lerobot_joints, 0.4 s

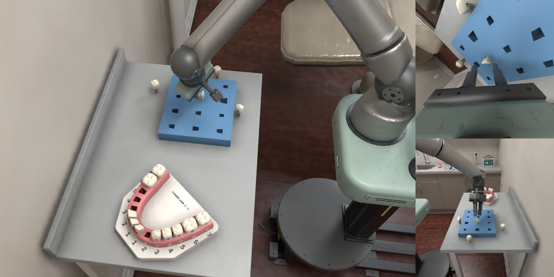R joints 27 44 47 102 -60 73 80, 545 -40 92, -6 -46 -89, 53 74 -42, 35. Torso joints 541. Base. Camera 428 694 904, 7 -57 -82, -99 -13 0
{"j1.pos": 26.9, "j2.pos": 43.7, "j3.pos": 46.6, "j4.pos": 102.0, "j5.pos": -59.6, "j6.pos": 73.2, "j7.pos": 79.7, "grip.pos": 32, "t1.pos": 540.8, "forward.pos": 0.0, "left.pos": 0.0, "turn_left.pos": 0.0}

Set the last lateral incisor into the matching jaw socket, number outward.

{"j1.pos": 34.7, "j2.pos": 45.0, "j3.pos": 54.0, "j4.pos": 103.1, "j5.pos": -59.2, "j6.pos": 71.3, "j7.pos": 48.3, "grip.pos": 32, "t1.pos": 540.3, "forward.pos": -0.1, "left.pos": 0.0, "turn_left.pos": 0.0}
